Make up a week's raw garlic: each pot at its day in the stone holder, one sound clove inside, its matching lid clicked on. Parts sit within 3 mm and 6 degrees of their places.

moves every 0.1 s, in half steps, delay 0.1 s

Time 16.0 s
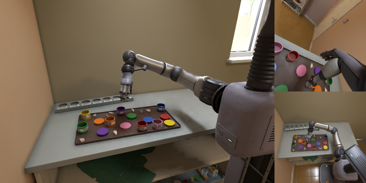C521 R490574424500600500483500401081t513490603i518589604m503590605r489590602e559556460

Rm501500500r500468497
Ri502500500m502500500r501447476
Rr502454458
Rr502475461
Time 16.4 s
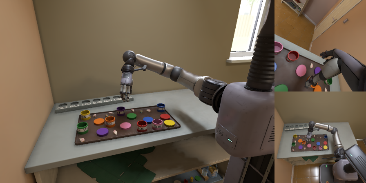C521 R490575425500600500483500401081t513490603i519589604m504590605r489570602e559556460

Rr501494477
hold
Rr500500495
R507498496t500508501i500489501m500492500r500501496
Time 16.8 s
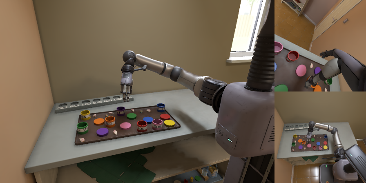C521 R490575424500600500483500401081t513489603i520589604m505590605r492533559e559556460

R519500495t500512501i500487501m500488500
R538498492t500508501i500494500m500488500
R558498489t500505500i500496500m500495500
R578500485500498500500i500499500
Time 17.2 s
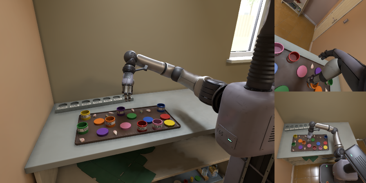C521 R492575424500600500483500401067t513499605i520578605m505579605r492534555e561556461

R597504480t500509501i500494501m500497500r500500499
R612516478500496500500t500503500i500499500m500498500r500499500
R619534475t500508500i500496500m500496500r500500499
R610558477t500498500i500502500m500499500r500500501
